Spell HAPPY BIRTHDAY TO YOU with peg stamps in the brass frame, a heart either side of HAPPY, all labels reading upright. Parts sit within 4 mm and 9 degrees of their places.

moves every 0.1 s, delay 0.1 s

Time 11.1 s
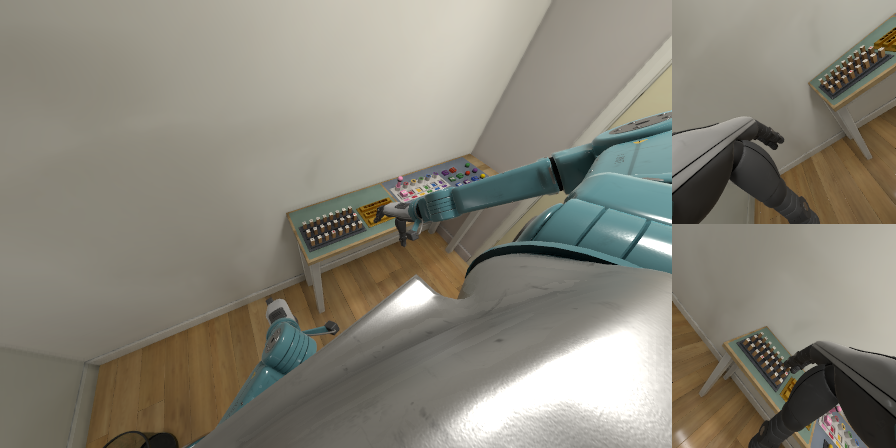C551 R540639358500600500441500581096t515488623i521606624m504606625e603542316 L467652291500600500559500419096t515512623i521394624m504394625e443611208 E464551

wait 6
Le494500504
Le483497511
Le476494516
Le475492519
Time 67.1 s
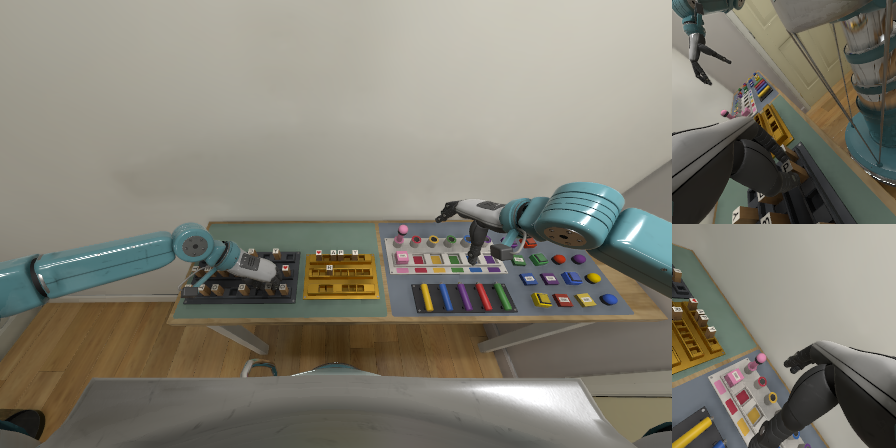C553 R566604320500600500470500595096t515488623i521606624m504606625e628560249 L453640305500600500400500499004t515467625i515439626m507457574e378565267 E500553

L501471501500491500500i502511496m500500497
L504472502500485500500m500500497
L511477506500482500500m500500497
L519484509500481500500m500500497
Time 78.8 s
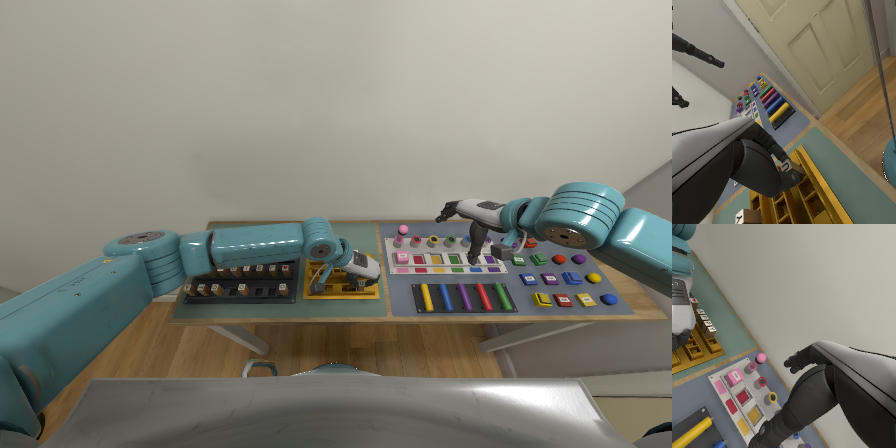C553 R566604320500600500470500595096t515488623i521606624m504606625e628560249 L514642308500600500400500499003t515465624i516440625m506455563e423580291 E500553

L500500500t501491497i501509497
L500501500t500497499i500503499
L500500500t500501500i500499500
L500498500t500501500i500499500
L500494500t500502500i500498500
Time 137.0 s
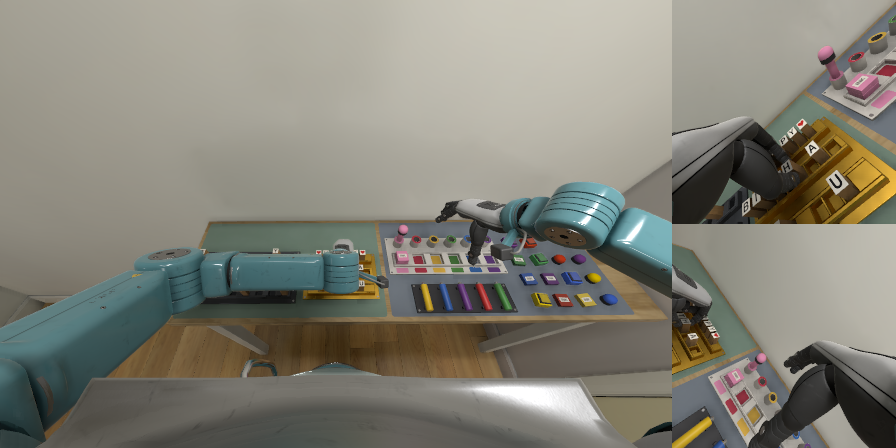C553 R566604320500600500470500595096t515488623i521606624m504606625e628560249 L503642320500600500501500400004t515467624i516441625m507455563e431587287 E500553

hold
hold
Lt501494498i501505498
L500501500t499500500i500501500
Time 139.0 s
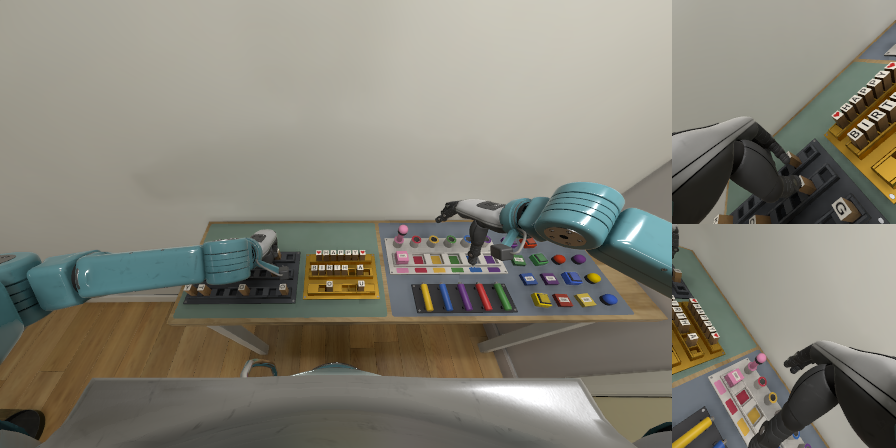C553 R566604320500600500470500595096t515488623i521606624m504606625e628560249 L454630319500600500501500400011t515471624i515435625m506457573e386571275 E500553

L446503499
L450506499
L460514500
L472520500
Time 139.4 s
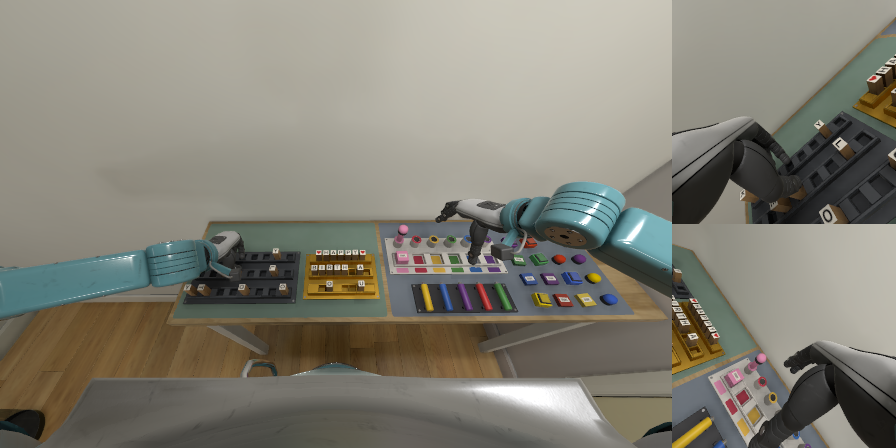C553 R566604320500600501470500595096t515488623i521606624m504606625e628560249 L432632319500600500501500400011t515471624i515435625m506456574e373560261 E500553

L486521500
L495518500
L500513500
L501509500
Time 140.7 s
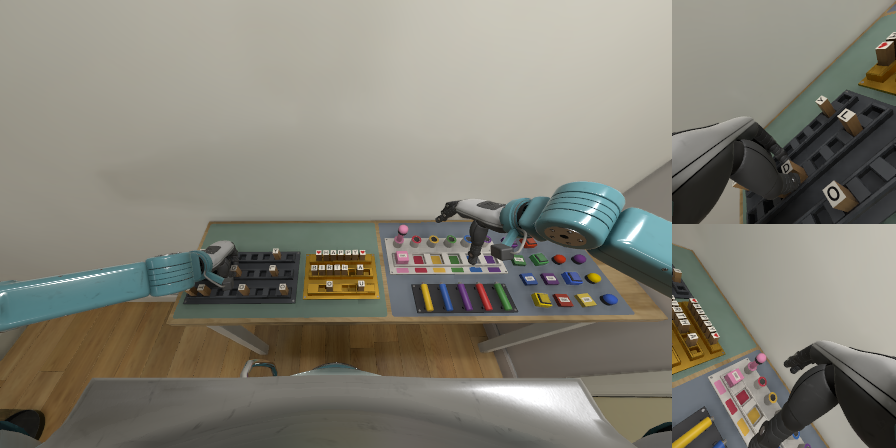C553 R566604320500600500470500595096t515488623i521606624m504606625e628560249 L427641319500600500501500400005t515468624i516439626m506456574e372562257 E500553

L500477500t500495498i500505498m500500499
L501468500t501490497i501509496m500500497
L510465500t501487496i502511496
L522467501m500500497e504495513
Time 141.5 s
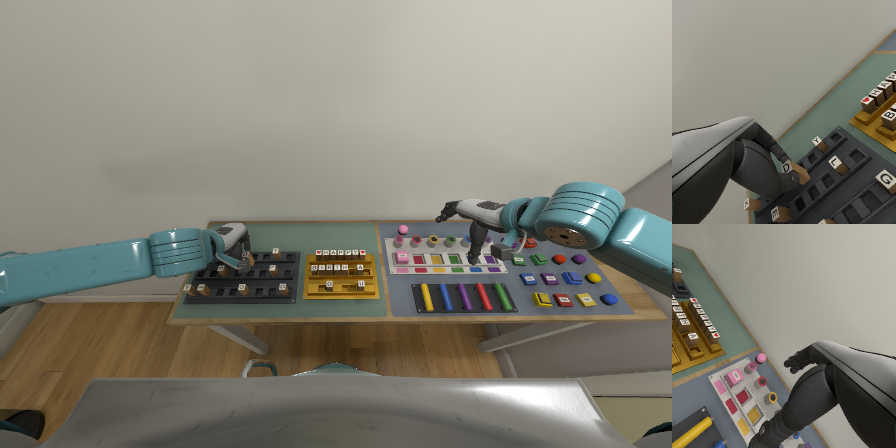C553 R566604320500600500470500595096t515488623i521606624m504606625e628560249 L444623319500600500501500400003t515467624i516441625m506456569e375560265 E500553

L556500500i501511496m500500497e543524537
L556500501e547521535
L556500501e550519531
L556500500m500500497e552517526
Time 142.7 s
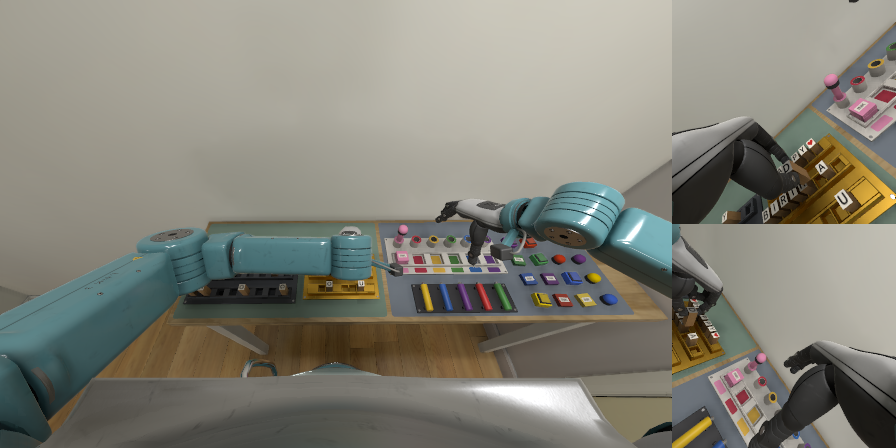C553 R565604320500600500470500595096t515488623i521606624m504606625e628560249 L508629320500600500501500400003t515467624i516441625m507456564e434580293 E500553

L500519500
L499512500
hold
hold
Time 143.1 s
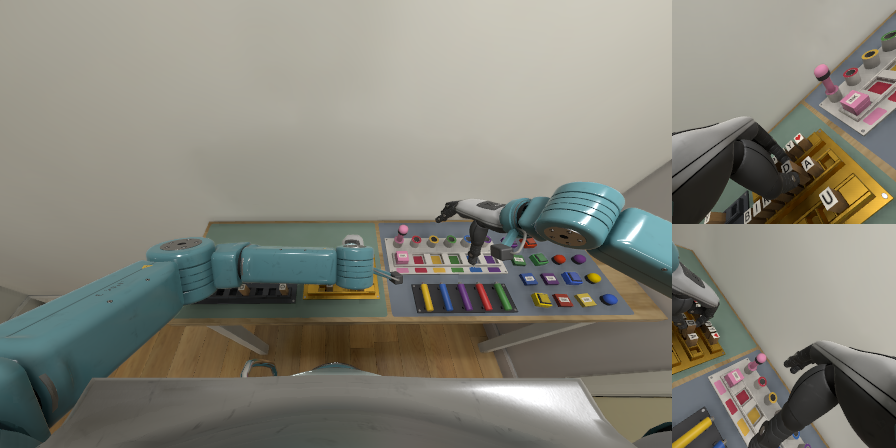C553 R566604320500600500470500595096t515488623i521606624m504606625e628560249 L509636320500600500501500400003t515467624i516441625m507456564e436584290 E500553

hold
L500503501
L500506502
L500509502
L500510500e500501500
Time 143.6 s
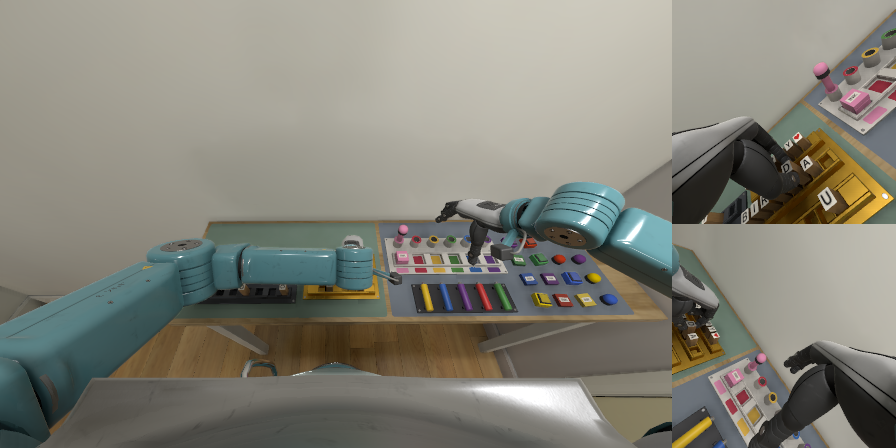C553 R566604320500600500470500595096t515488623i521606624m504606625e628560249 L509637320500600500501500400003t515467624i516441625m507456564e436584290 E500553

L500510500
L500508500
L500505500
Lt503488496m500499499
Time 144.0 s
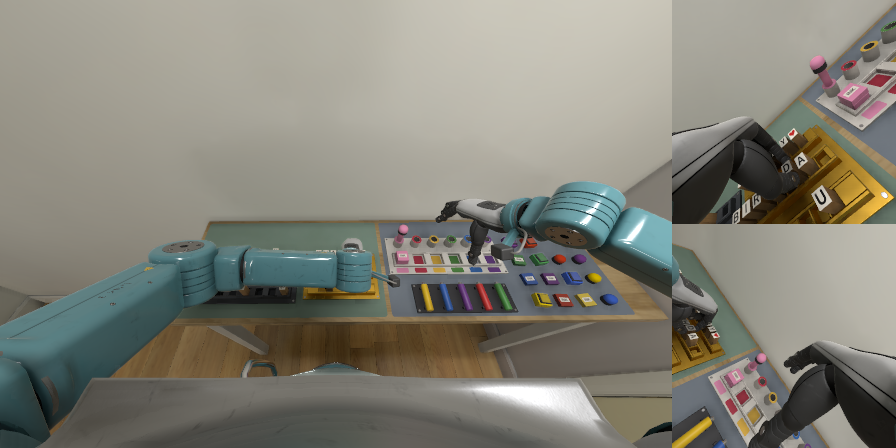C553 R566604320500600500470500595096t515488623i521606624m504606625e628560249 L509641320500600500501500400003t515467624i516441625m507456564e436585289 E500553

hold
hold
Lt500494498i501505498
L499501500t499500500i500501500m500501501
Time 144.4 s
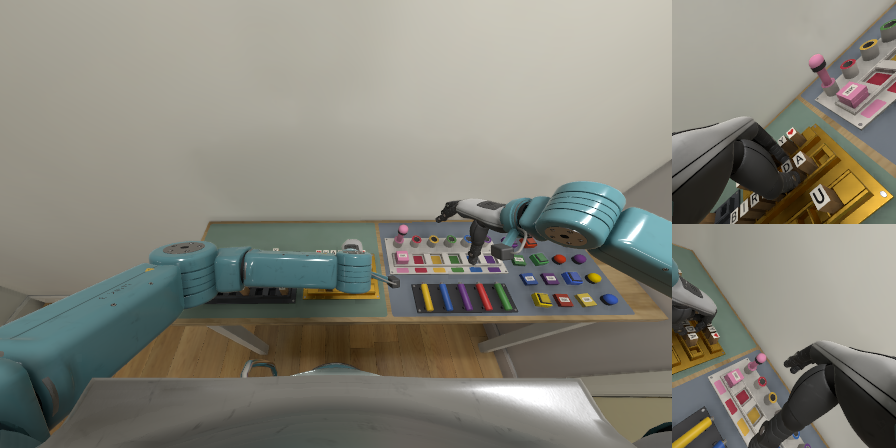C553 R566604320500600500470500595096t515488623i521606624m504606625e628560249 L509642320500600500501500400004t516467624i516441625m507455563e436585289 E500553

L499500500t499501500i500499500
L500499500t500502500i500499500
L500494500t500502500i500498500
L499487501t500502500i500498500
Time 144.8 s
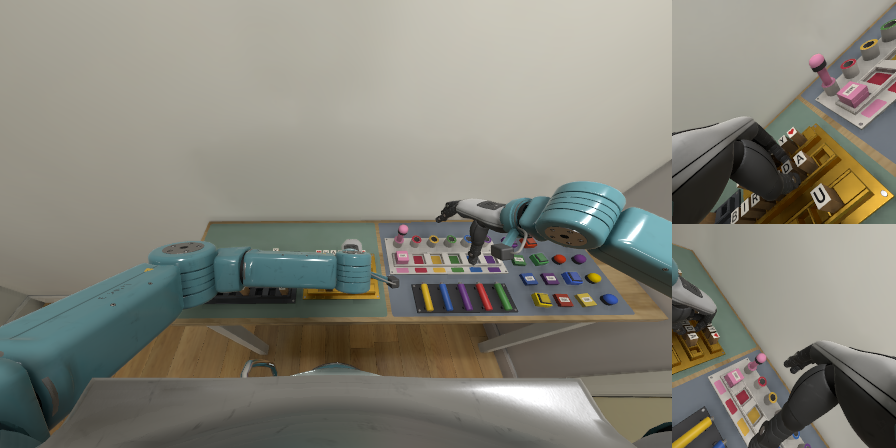C553 R566604320500600500470500595096t515488623i521606624m504606625e628560249 L509641320500600500501500400006t516469624i516439625m507456564e436585289 E500553

L493478502
L483473504i500497500m500501503
L468478507m500503504e468487506
L454487510t500501501m500501507e456486501
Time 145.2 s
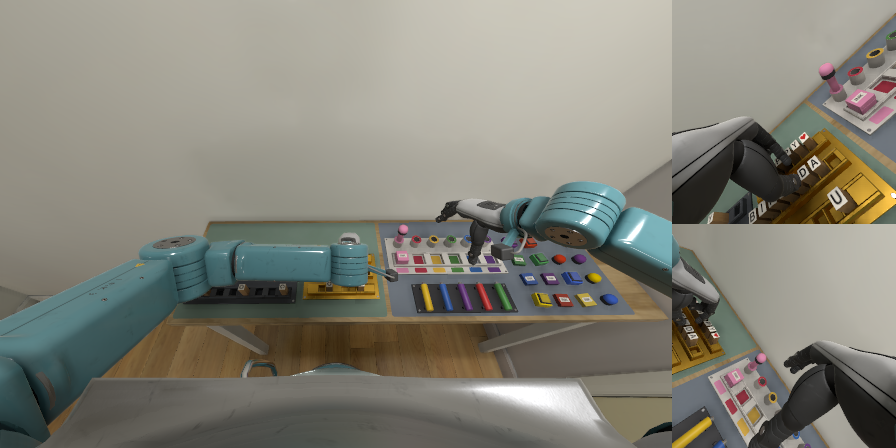C553 R565604320500600500470500595096t515488623i521606624m504606625e628560249 L505633321500600500501500400009t516470624i516437625m507456564e432582291 E500553

L446494512m500500504e449487495
L444498513m500500504e448488490
L444500513t500501500m500500502e449487487
L444501513m500500502e451485483
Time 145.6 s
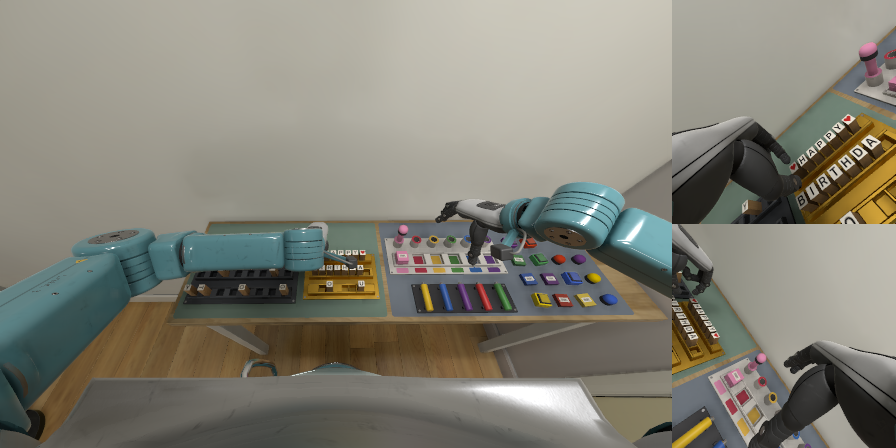C553 R566604320500600500470500595096t515488623i521606624m504606625e628560249 L485630326500600500501500400010t515471625i516435625m507457570e412577289 E500553

L445502513m500500502e455484481
L448505512e461485480
L458513510i499500500m500499502e472490482
L469519508
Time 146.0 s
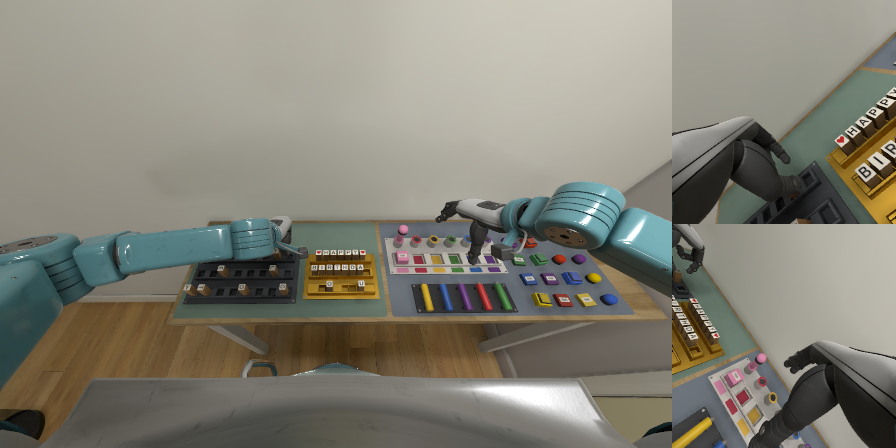C553 R566604320500600500470500595096t515488623i521606624m504606625e628560249 L462631331500600500501500400011t515472624i516435625m507458573e393570282 E500553

L483521504
L494519501
L500515500
L501510500
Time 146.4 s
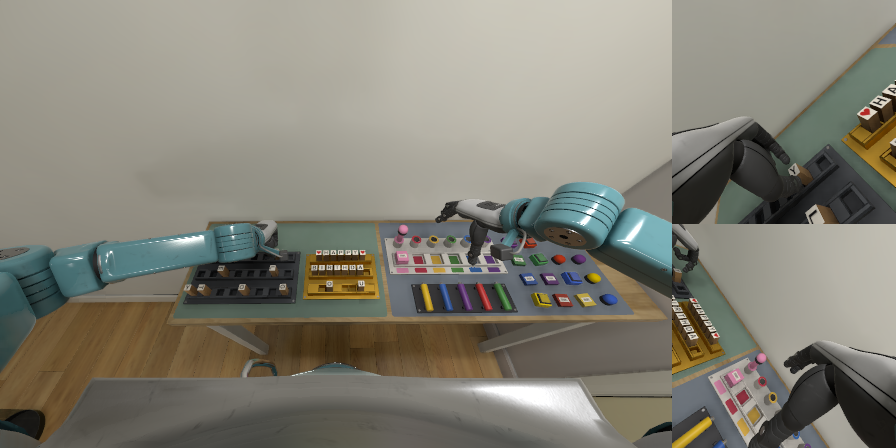C553 R566604320500600500470500595096t515488623i521606624m504606625e628560249 L453639333500600500501500400011t515472624i515435625m507457574e389571277 E500553

hold
L500501500
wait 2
L500501500t500495500i501505500
hold
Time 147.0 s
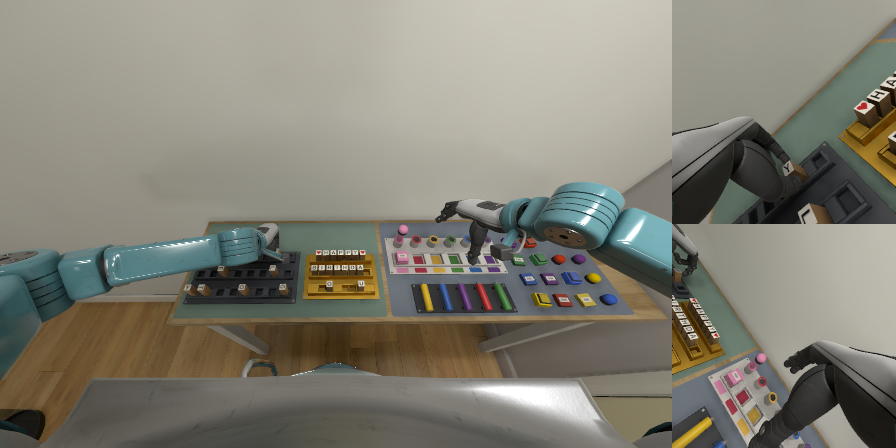C553 R566604320500600500470500595096t515488623i521606624m504606625e628560249 L453642333500600500501500400011t515472624i515435625m507457574e390572277 E500553

Lt500495500i501505500
L500498500t500495500i500505500
L500494500t500498499i500502499
L500488500t501494498i501507498m500500499
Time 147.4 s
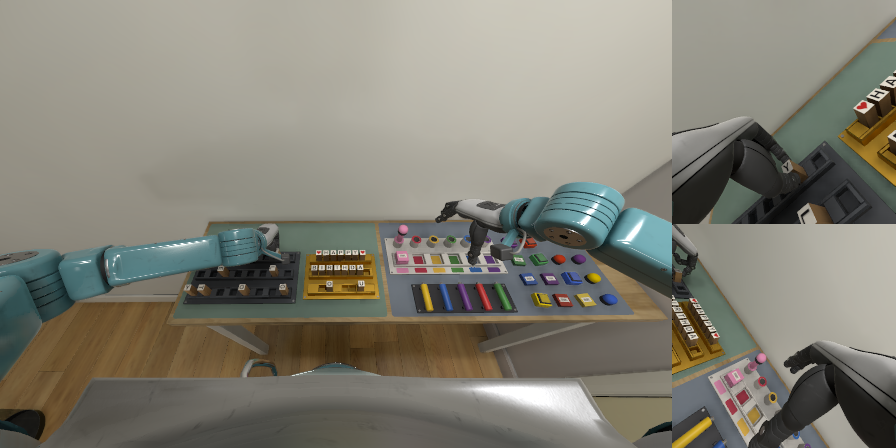C553 R566604320500600500470500595096t515488623i521606624m504606625e628560249 L453642333500600500501500400005t515468625i516439626m507457574e390572277 E500553

L500478500t501489496i502511496m500500497
L501469500t501487496i502512496
L509465498t501487496i502513496m500500497e499487509
L520467496m500500497e507490514
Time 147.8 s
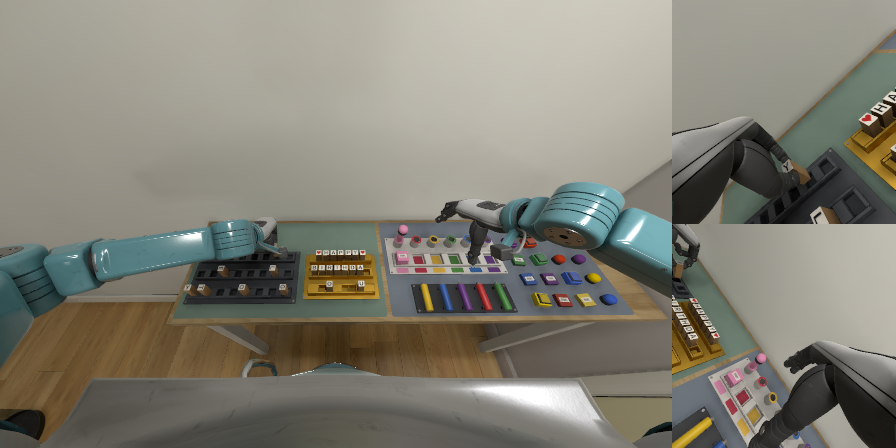C553 R566604320500600500470500595096t515488623i521606624m504606625e628560249 L453633333500600500501500400003t516466624i516440625m507457572e388569278 E500553

L534477493m500500497e521500519
L545488492m500500497e532509522
L551496490e541514523
L553498490m500500497e546514521
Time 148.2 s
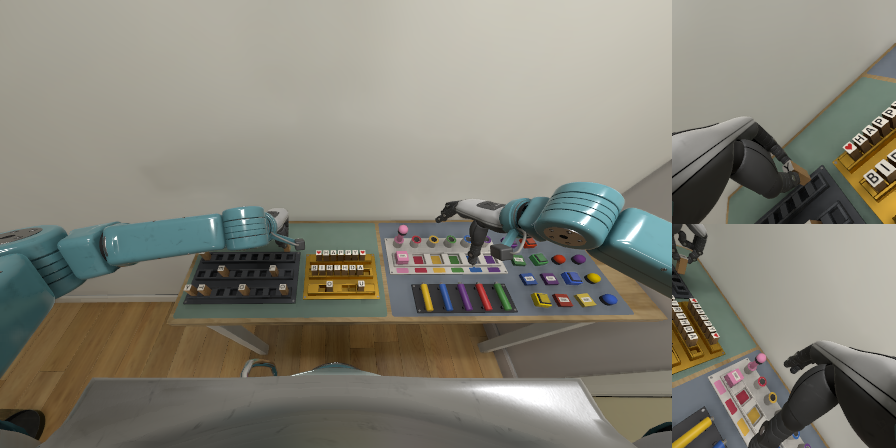C553 R566604320500600500470500595096t515488623i521606624m504606625e628560249 L466623330500600500501500400003t515467624i516441625m507456568e396569285 E500553

L554499489e549513518
L554500489e550511515
L554501489m500500497e552510512
L554501489e552508508
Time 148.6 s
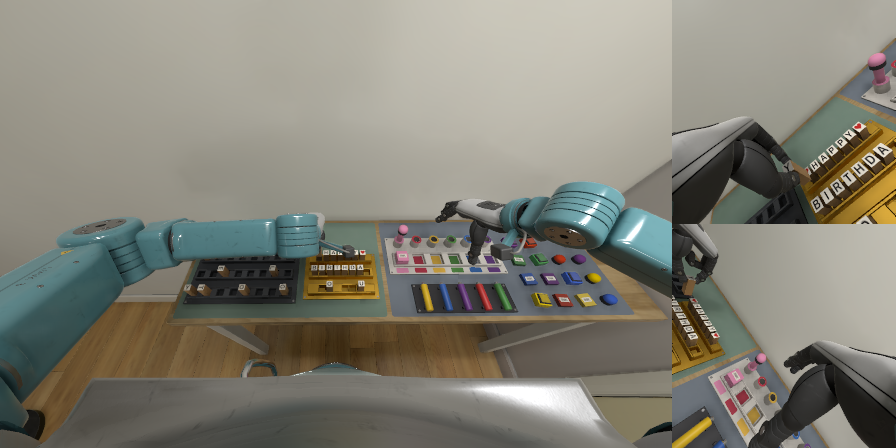C553 R566604320500600500470500595096t515488623i521606624m504606625e628560249 L489623326500600500501500400003t515467624i516441625m507456566e416574293 E500553

L553502489e552506504
L550504490m500499499e549505500
L542513491e542507496
L533521493
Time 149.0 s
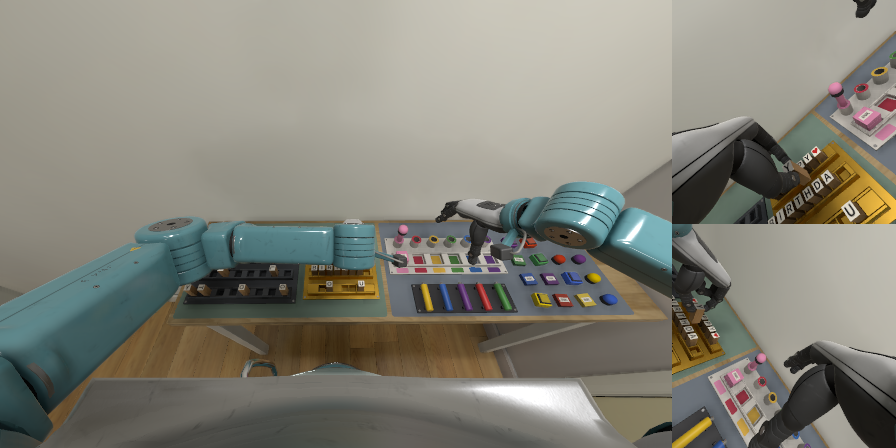C553 R566604320500600500470500595096t515488623i521606624m504606625e628560249 L511624322500600500501500400003t515467624i516441625m507456563e437577295 E500553

L519526497
L506526499
L500519500
L499511500
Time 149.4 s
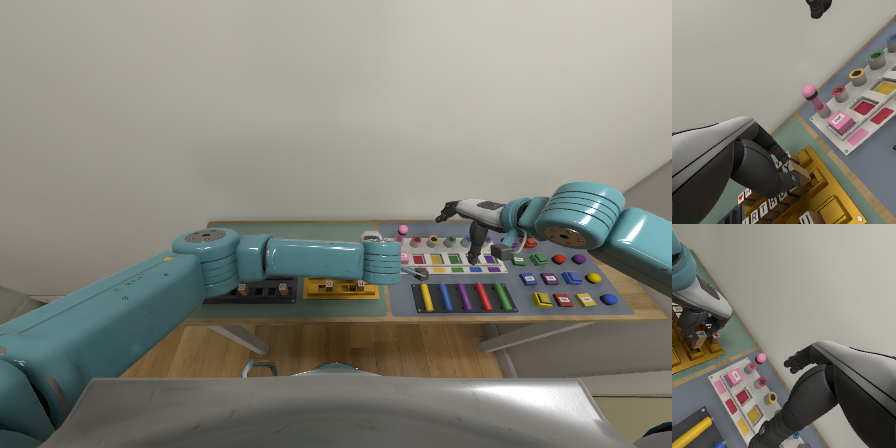C553 R565604320500600500470500595096t515488623i521606624m504606625e628560249 L520633320500600500501500400004t515467624i516441625m507455563e447581292 E500553

hold
hold
hold
hold
L499503502
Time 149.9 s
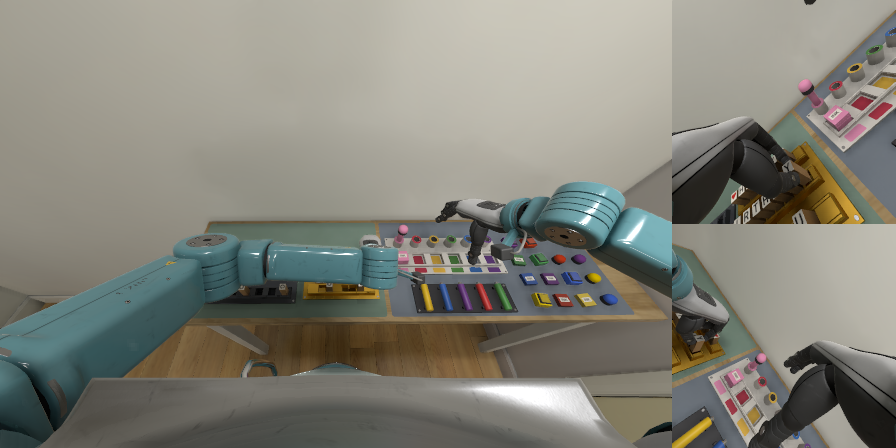C553 R566604320500600500470500595096t515488623i521606624m504606625e628560249 L520636320500600500501500400004t515467624i516441625m507455563e446582291 E500553

L498506503
L498509502
L500510501
L500510500
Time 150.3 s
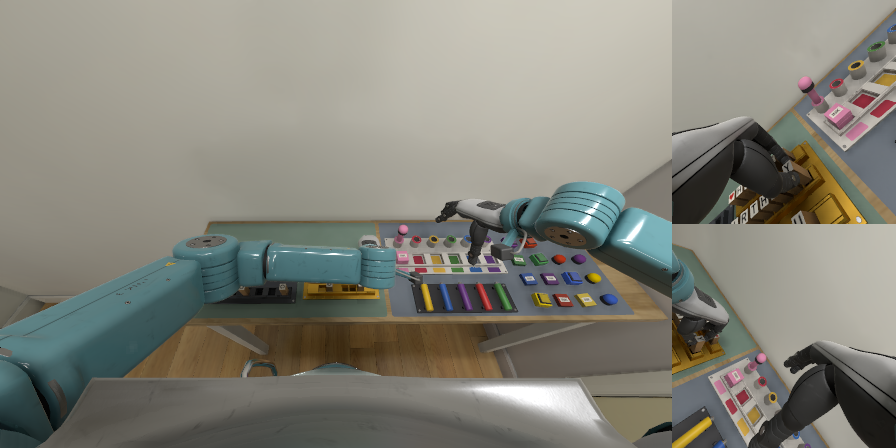C553 R566604320500600500470500595096t515488623i521606624m504606625e628560249 L519638321500600500501500400003t515467624i516441625m507455563e446582290 E500553

L500508500
L500505501
hold
hold
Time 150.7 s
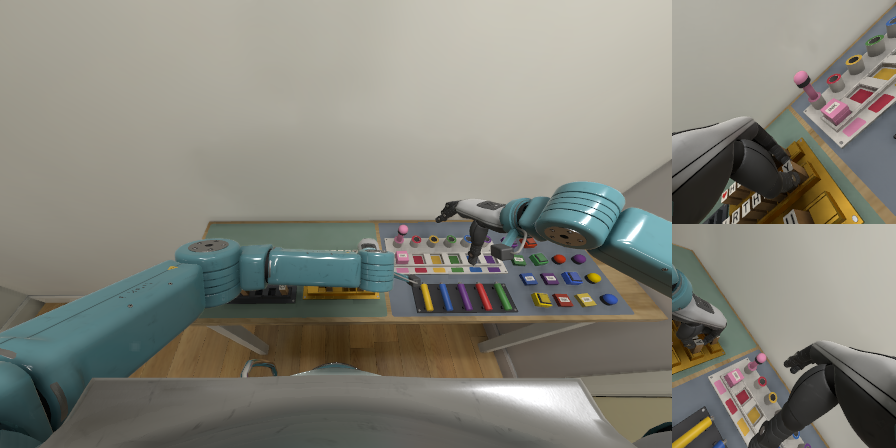C553 R566604320500600500470500595096t515488623i521606624m504606625e628560249 L519641321500600500501500400003t516467624i516441625m507455563e447584290 E500553

L499502501t501491498i501509497
Lt500497499i500503499
Lt500501500i500499500
L499500500t500501500i500498500
L500495500t500501500i500498500e500496503
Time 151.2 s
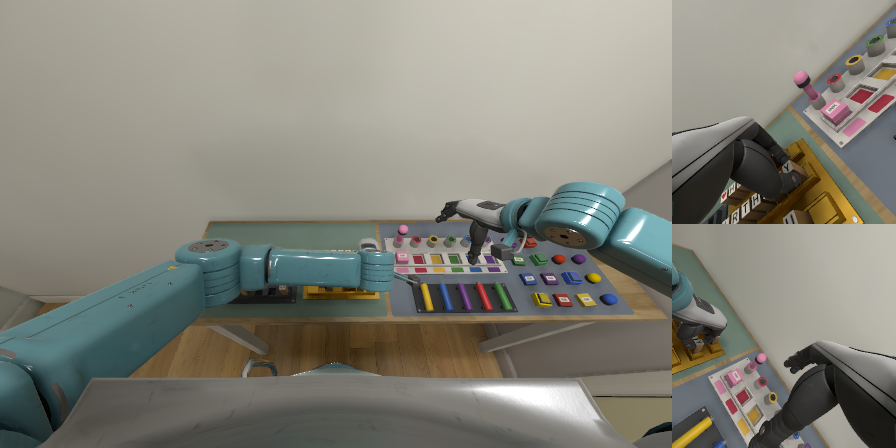C553 R566604320500600500470500595096t515488623i521606624m504606625e628560249 L519641321500600500501500400005t515468624i516441625m507455563e447584290 E500553

L499488500t500502500i500497500e498493505
L494479499500503500500t500503500i500497500e489491508
L485474498500506500500i500497500m500500501e477490510
L471478496500511500500t500501500i500497500m500502504e460489510
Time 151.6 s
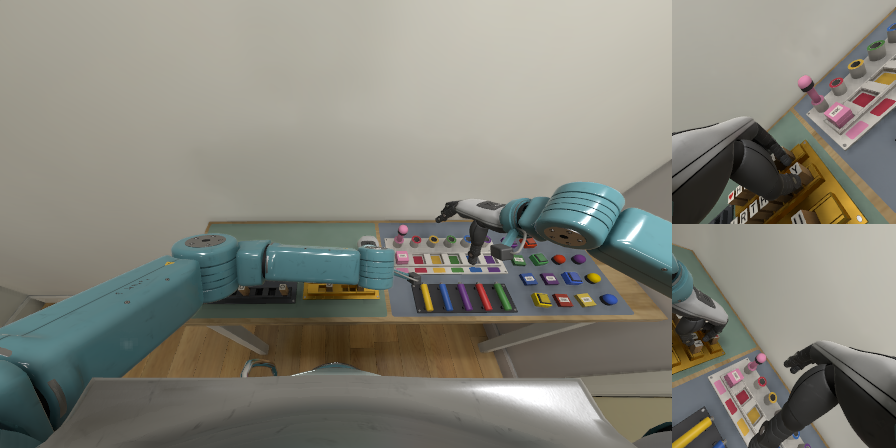C553 R566604320500600500470500595096t515488623i521606624m504606625e628560249 L518637321500600500500500400009t515470624i516438625m507455563e445581291 E500553

L459486495500516500500m499501507
L452493494500519500500i499499500m499502507
L451498493499520500500m500500505
L452500493499520501500m500501503e438481490
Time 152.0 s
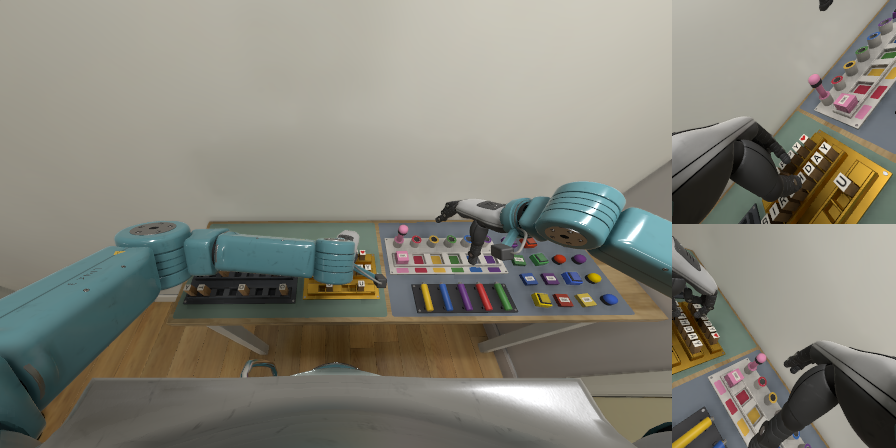C553 R566604320500600500470500595096t515488623i521606624m504606625e628560248 L503630319500600501479501402011t515472624i516435625m506457569e424577293 E500553

L452500493500520501500m500500502e440477486
L452500493500519500500m500500502e442475480
L451501493499519500500e446473476
L451500493499519500500m500499502
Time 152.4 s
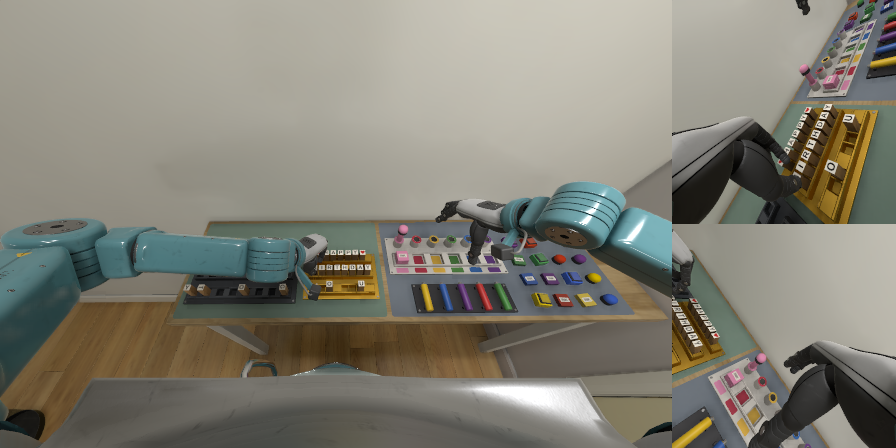C553 R566604320500600500470500595096t515488623i521606624m504606625e628560248 L483630315500600501452501412011t515472624i515434625m506458572e398568287 E500553

L452500494500520500500
L452500494500520500500
L451501493499520500500
L451501493499520500500
